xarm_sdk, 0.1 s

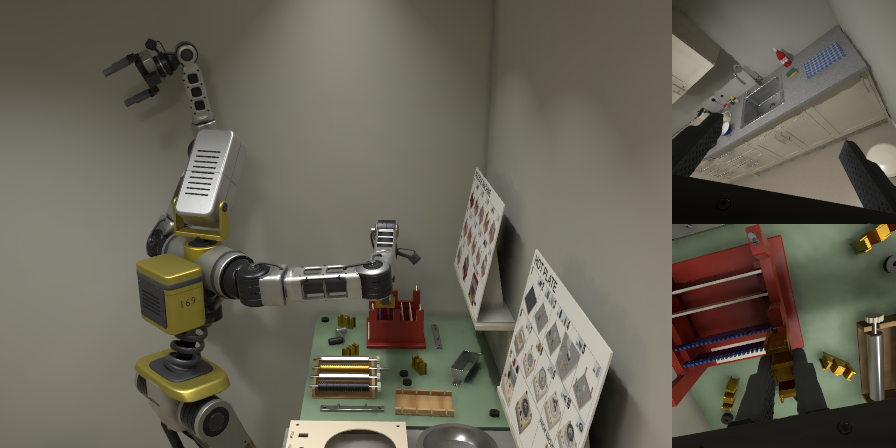R 471 -275 1014, 0 1 -100, -71 -70 -1, 17. L -21 277 1624, -78 47 -42, 59 31 -75, 110. Base. Camera -906 -1544 1806, 65 70 -29, 73 -68 -1
right.set_servo_cartesian([470.7, -275.2, 1014.1, -179.5, 0.6, -45.5])
right.set_gripper_position(134)
left.set_servo_cartesian([-20.8, 276.8, 1624.4, -119.2, -31.1, 75.3])
left.set_gripper_position(850)
base.move(0.0, 0.0, 0.0)

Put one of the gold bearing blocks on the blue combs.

right.set_servo_cartesian([470.6, -275.2, 1009.9, -179.6, 0.6, -45.5])
right.set_gripper_position(0)
left.set_servo_cartesian([-20.9, 276.8, 1624.4, -119.2, -31.1, 75.3])
base.move(-0.1, 0.0, 0.0)
